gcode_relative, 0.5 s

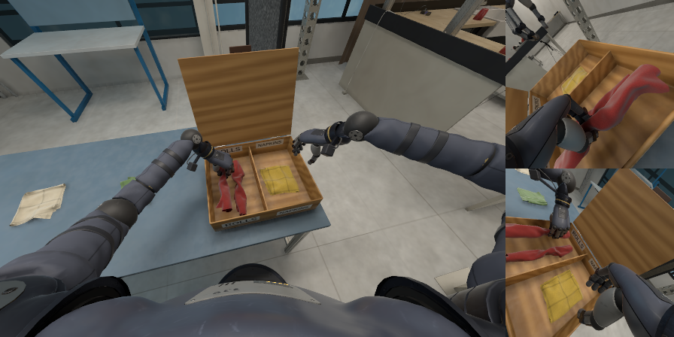R 516 -185 243, 0 0 -100, 72 69 0, 44, tips 15 17 124, 21 76 126, 4 76 125, -12 77 121, -28 79 109. L 532 125 92, -2 7 -100, 2 100 7, 1, tips 16 -37 124, 21 -52 126, 4 -53 125, -13 -47 121, -27 -49 110. Base. Head 0 54. Camera 123 0 716, 58 0 -81, 0 -100 0

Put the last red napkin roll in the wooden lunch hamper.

T1 G91 G1 X0.0 Y0.0 Z0.0 A0.0 B0.0 C0.0 S43.6
T2 G91 G1 X-0.3 Y1.9 Z-38.3 A1.7 B0.5 C0.0 S0.0
